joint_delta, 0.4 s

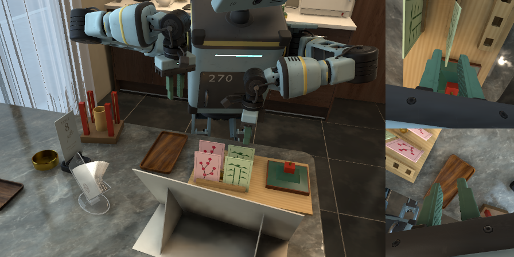R joints 147 54 -96 123 116 -97 41, 380 -228 354, 0 -1 -100, 48 -88 1, 22. L joints 126 16 -102 115 95 -78 -10, 374 16 185, 0 0 -100, -96 29 0, 22. Torso joints 420. Base. Camera 1259 -224 783, -84 5 -53, 4 100 3

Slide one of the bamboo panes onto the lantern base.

R496500498501497503500500 L463465459480452536522500 T502 B500500500
